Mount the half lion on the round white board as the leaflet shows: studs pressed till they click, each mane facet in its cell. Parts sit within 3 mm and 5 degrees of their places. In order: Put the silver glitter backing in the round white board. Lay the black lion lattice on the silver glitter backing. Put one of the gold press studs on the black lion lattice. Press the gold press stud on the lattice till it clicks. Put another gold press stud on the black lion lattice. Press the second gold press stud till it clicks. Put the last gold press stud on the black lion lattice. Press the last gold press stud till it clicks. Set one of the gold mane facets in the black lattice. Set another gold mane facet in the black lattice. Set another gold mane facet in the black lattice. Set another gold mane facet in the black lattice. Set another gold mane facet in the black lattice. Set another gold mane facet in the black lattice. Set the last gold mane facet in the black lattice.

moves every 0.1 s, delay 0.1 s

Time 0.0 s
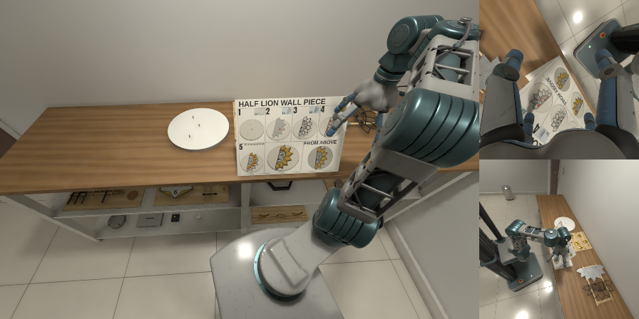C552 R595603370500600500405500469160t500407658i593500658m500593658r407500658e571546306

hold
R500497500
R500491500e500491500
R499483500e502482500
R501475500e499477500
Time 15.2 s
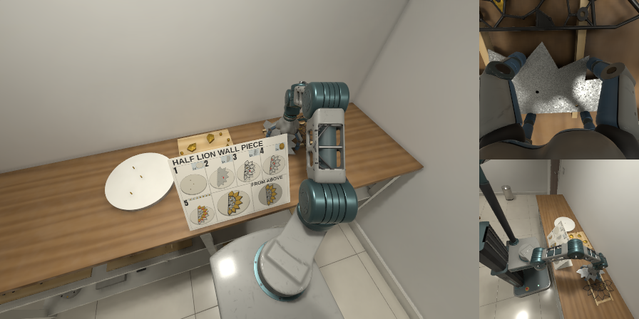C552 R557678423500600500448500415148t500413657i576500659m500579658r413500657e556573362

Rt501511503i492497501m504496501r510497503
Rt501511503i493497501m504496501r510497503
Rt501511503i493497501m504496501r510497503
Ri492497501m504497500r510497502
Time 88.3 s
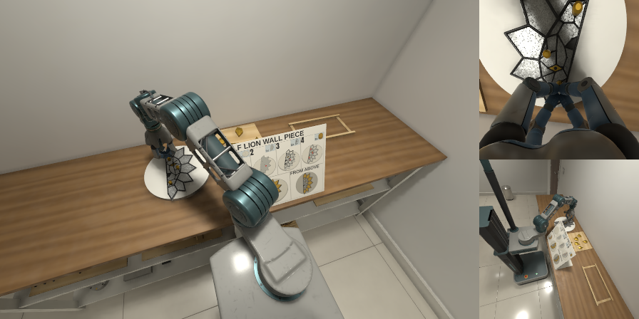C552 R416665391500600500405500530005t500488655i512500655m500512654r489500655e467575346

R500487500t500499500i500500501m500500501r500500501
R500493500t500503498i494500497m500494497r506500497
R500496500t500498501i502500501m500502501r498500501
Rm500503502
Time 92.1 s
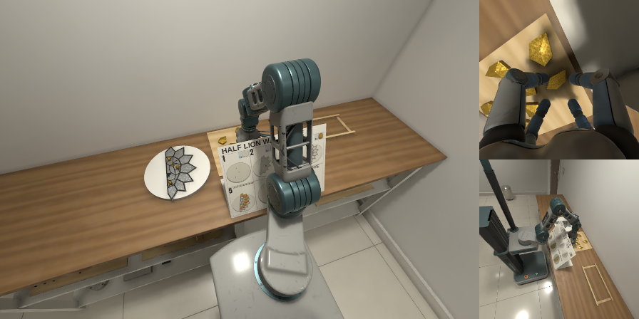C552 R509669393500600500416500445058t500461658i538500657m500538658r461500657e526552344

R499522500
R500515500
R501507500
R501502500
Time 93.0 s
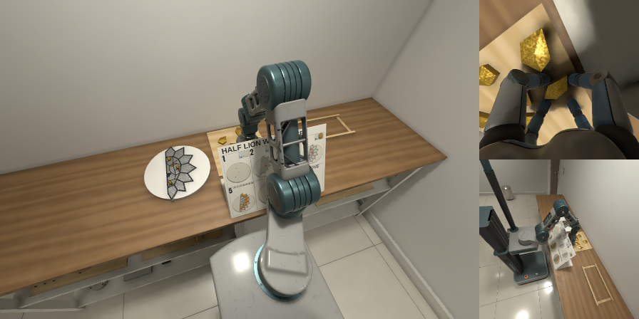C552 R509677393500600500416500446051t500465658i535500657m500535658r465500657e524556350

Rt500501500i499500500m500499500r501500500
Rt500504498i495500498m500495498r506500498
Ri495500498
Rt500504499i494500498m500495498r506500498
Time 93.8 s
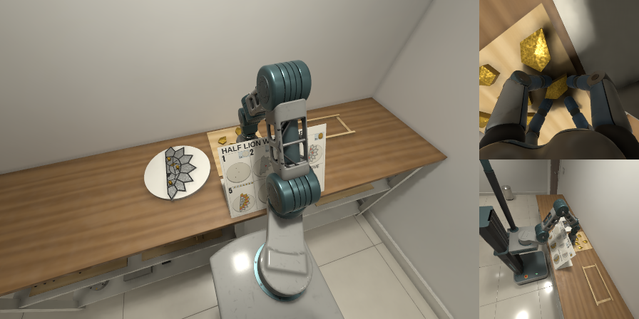C552 R509677393500600500416500446039t500468657i531500657m500527655r468500657e524556350

R499495500
R499487501
R498477507
R497469516
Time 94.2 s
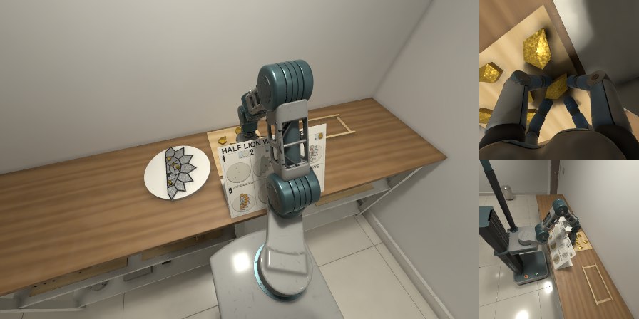C552 R509675393500600500416500446039t500468657i531500657m500527656r468500657e525555349

R488468516
R473474507
R459484492
R452493479
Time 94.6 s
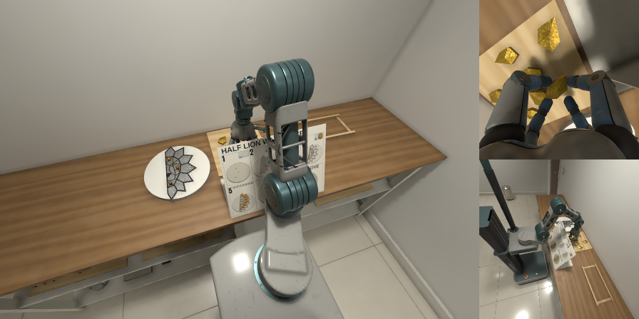C552 R503663398500600500416500446039t500468657i531500657m500527656r469500657e523553345

R452499471500499500500
R452501469
R451501468501499500500
R451500468
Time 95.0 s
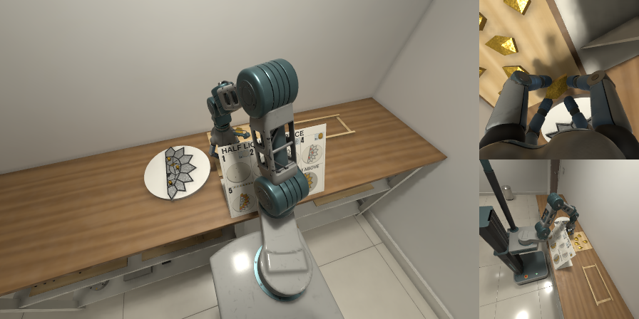C552 R481661386500600501417501445039t500468657i531500657m500527656r469500657e514551339

R451499468500499500500
R452499469
R452499469500499501500
R452498469500499501500
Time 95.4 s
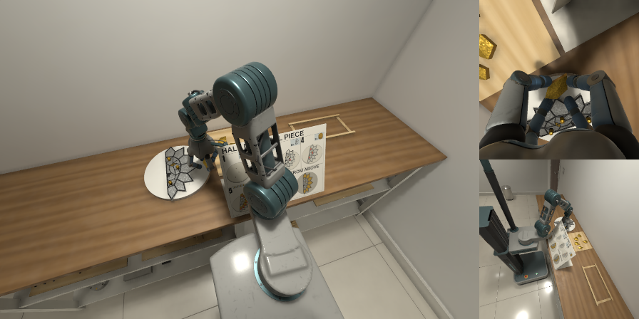C552 R461661373501600501417501444039t500468657i531500657m500527656r469500657e503551334

R452497469
R453497470500499500500
R458501473
R468507479500499500500
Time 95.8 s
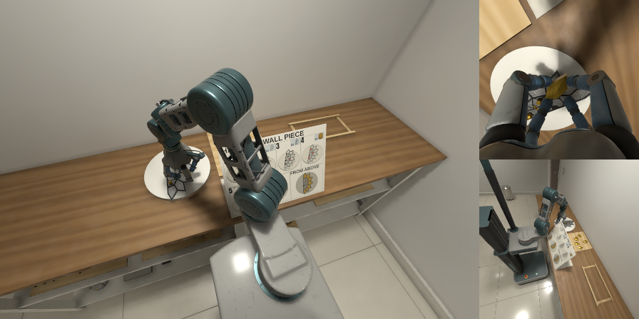C552 R441660360500600502418501443039t500468657i531500657m500527656r469500657e492552329

R480511487
R491513494
R497512498
R500509500
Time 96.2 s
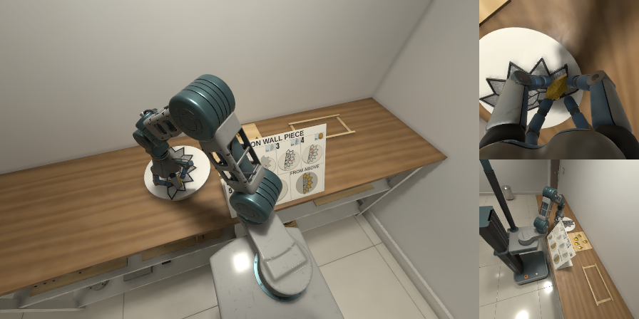C552 R434665355501600502418502443039t500468657i531500657m500527656r469500657e483554327

R500506500
R501504500
hold
R500501501
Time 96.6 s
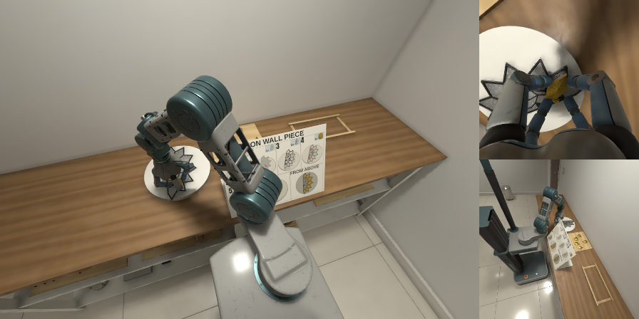C552 R434667355500600502418501443039t500468657i531500657m500527656r469500657e482555328

hold
R500501500
hold
hold
hold
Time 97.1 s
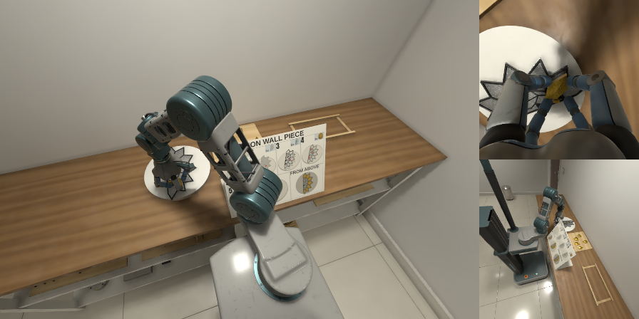C552 R434667355500600502418501443039t500468657i531500657m500527656r469500657e482555328

R500505500500501500500
R500511500500502500500
R500513500
R500511500i497499499r503499499
R500506500t500501500i499500500r501500500
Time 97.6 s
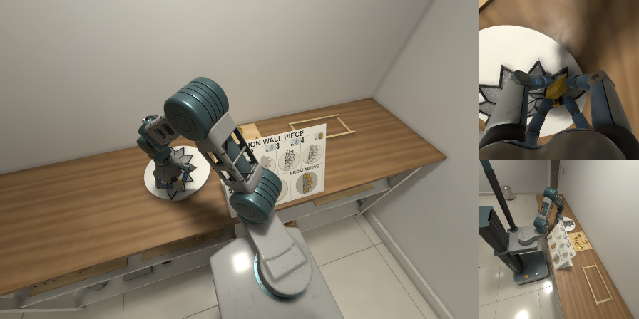C552 R434671355500600502417501444039t500468657i531500657m500527656r469500657e480556329

Rt500499500i501500500m500501500r499500500
R500502500t500496500i503500500m500503500r497500500
hold
hold
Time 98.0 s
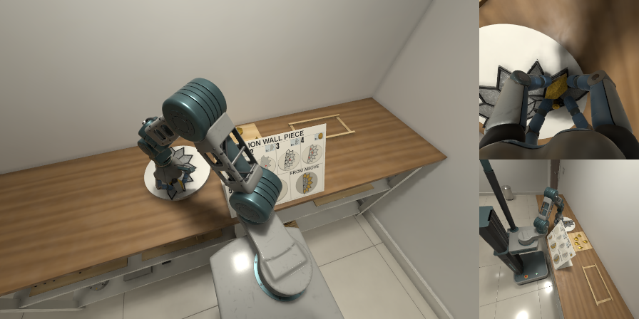C552 R433672355501600502417501444040t500468657i533500657m500527656r467500657e479557329

Ri500500499
Rt500497501i499500500m500501500
hold
R501500501t500496501r501500500
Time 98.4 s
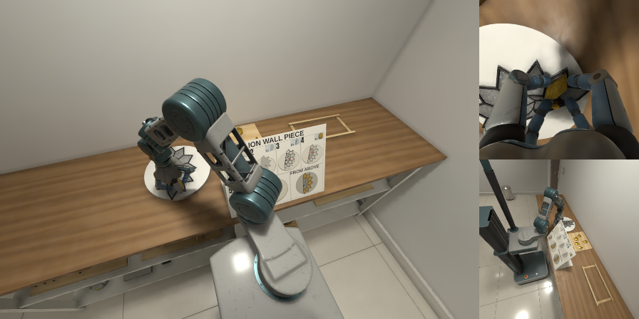C552 R433672355500600502417501444043t500467656i534500657m500530656r465500657e479557329

R501499501t500496502
R501499500t500496502
hold
R500500500
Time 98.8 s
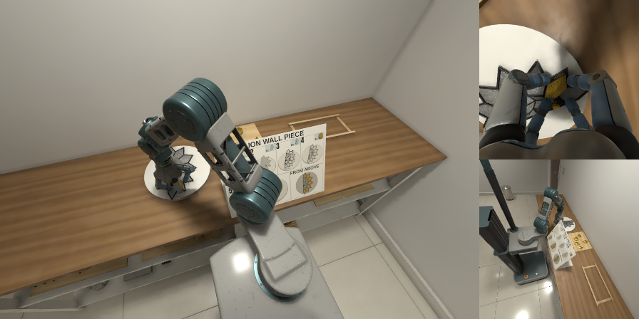C552 R434672355500600502417501444047t500464658i533500657m500530656r466500657e479557329

Rt500499500
hold
R501496501t500500499
R502489501
R509483506t500498499i504500500m500506501r496500500
R519483515t500498500i505500500m500507501
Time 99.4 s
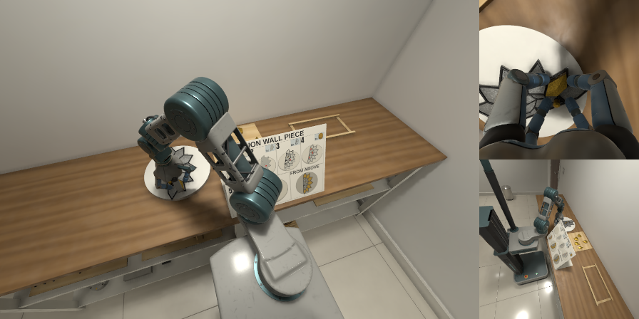C552 R434671355500600502417501444048t500463658i533500657m500530656r466500657e481556329

R531486524500501500500m500507501
R539491530
R542494532500501500500
R543495532r499500500
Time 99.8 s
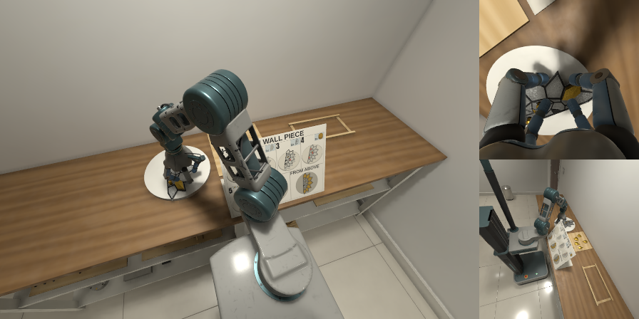C552 R443664362500600502417501444056t500461657i538500657m500536657r463500657e491553331

R543495533499501500500
R543495533
R543496533500502500500
R543497533
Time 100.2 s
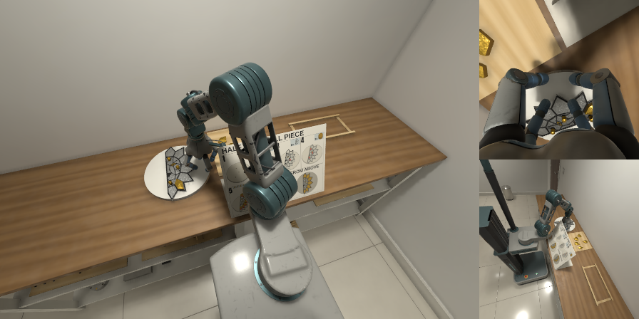C552 R463662378500600501416500445057t500461657i538500657m500537657r462500657e502552336

R543498533
R544499533500501499500
R543500533
R543500533500501500500
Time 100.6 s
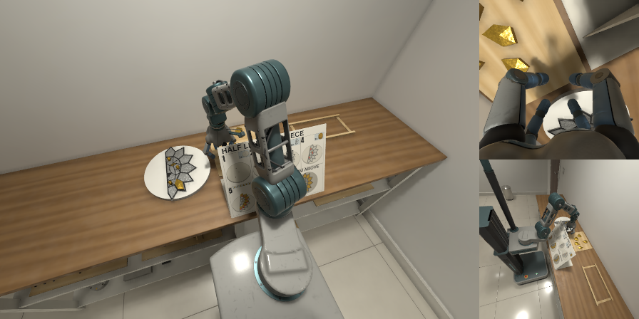C552 R481661392500600501415500447057t500461657i538500657m500537657r462500657e512553342

R543501533500501500500
R543501532500502500500
R539501530
R533501525500501500500
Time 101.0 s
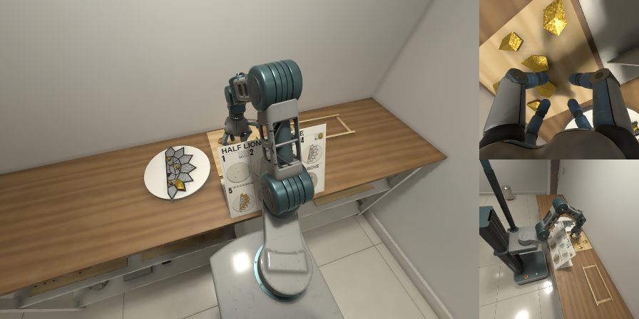C552 R499661406500600500414500448057t500461657i538500657m500537657r462500657e520556350

R524504518
R513507510
R505507504
R501505501
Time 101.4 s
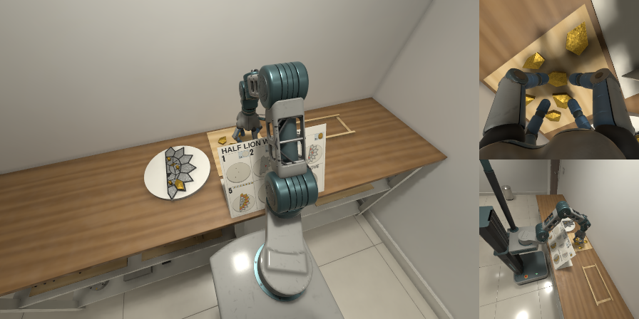C552 R509663413500600500414499449057t500461657i538500657m500537657r462500657e525559355

R500503500
hold
hold
hold
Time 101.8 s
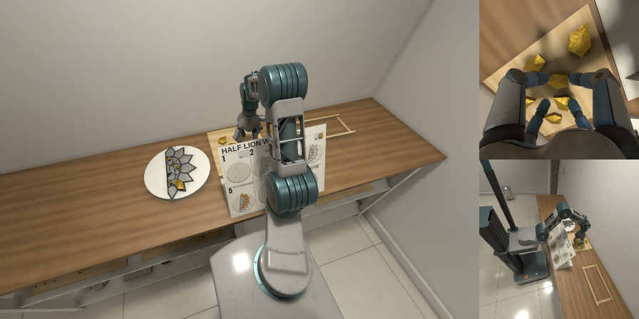C552 R510665414500600500414500449057t500461657i538500657m500537657r462500657e525559356

R500507499500502500500
R500515499500503500500
R500523499500504500500
R500526499500503500500
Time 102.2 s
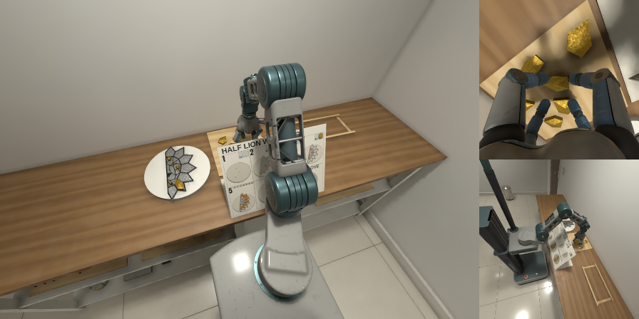C552 R510669414500600500413500452057t500461657i538500657m500537657r462500657e524560357

R500522499
R500515500
R500507500
hold
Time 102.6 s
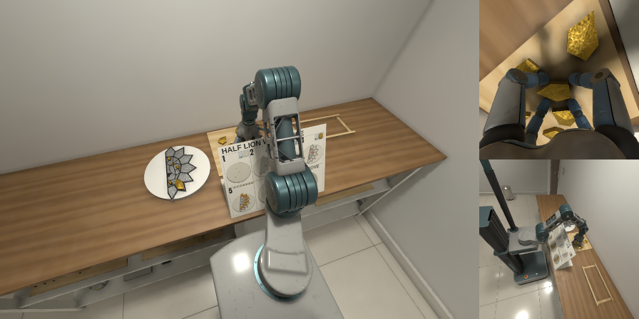C552 R510677413500600500412500453057t500461657i538500657m500537657r462500657e523564361

R500500500
Rt500505500i496500500m500496500r504500500
hold
Rt500505500r504500500
Rt500505500i496500500m500496500r504500500
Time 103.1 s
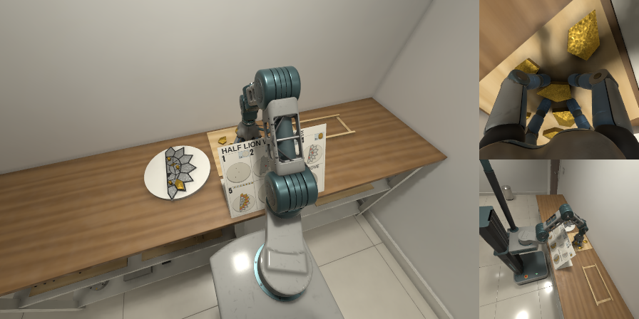C552 R510677414500600500412500453050t500466657i535500657m500535657r465500657e523564361

Rt500504500r504500500
Ri497500501m500497501r504500501
Ri499500500m500499500r501500500
Rt500504498i496500498m500495498r505500498
hold
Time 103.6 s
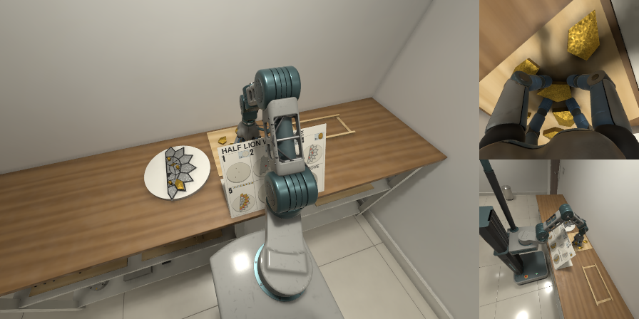C552 R510677414500600500412500453045t500469658i533500658m500533658r467500658e523564361

Rr504500498
Rt500503499i496500499
Rm500497499
hold
hold
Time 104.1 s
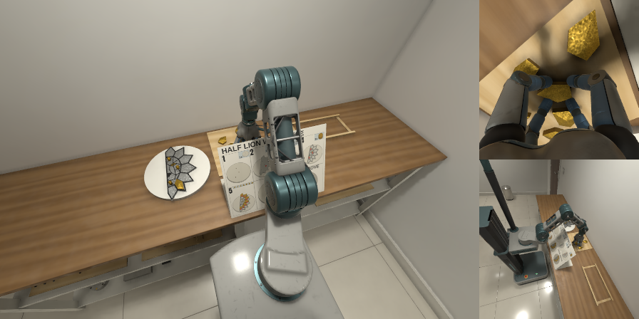C552 R510677414500600500412500453043t500469657i533500657m500532657r468500657e523564361

R499492499
R497484498500501500500
R491481494500506500500
R485483490499511499500
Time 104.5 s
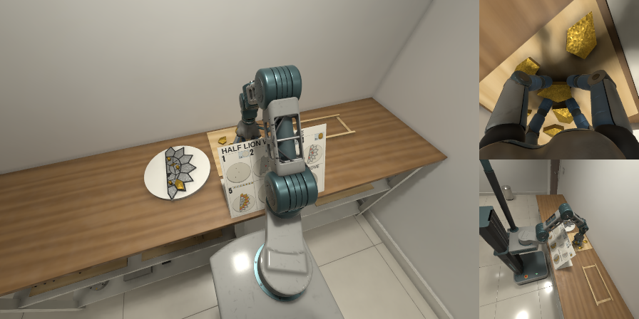C552 R509675413500600500412500453043t500469657i533500657m500532657r468500657e523562359

R478487487499516499500
R474491484498518499500
R472493482498519500500
R472493482498520500500
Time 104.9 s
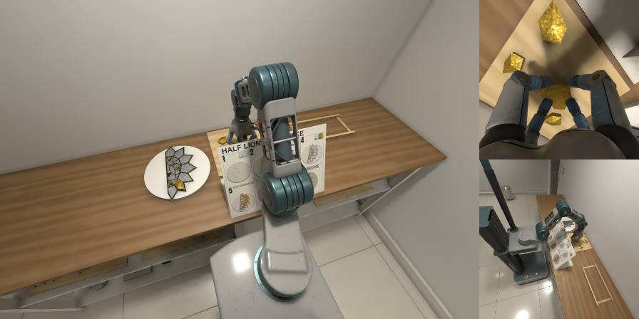C552 R501668408501600499404500473043t500469657i533500657m500532657r468500657e519559354

R472492482499520500500
R472493482499519499500
R471493481498519499500
R471494482498519500500
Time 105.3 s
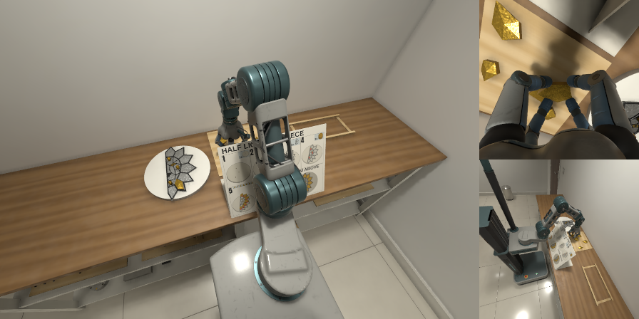C552 R489665400501600497400501502043t500469657i533500657m500532657r468500657e512556349

R472494482498519500500
R472495481498519500500
R471495482499519500500
R471495482499519500500
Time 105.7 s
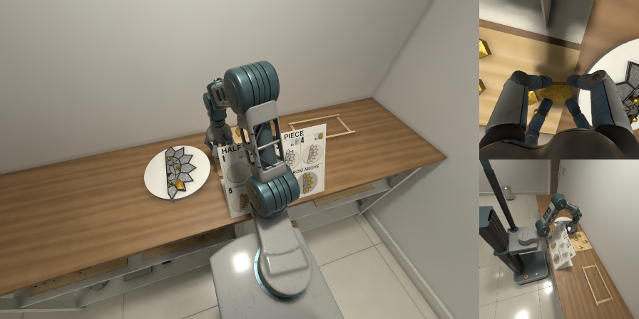C552 R477663392500600495404502529043t500469657i533500657m500532657r468500657e506555345

R472496482498520500500
R472496482498520500500
R471497482499519499500
R471497481499519499500
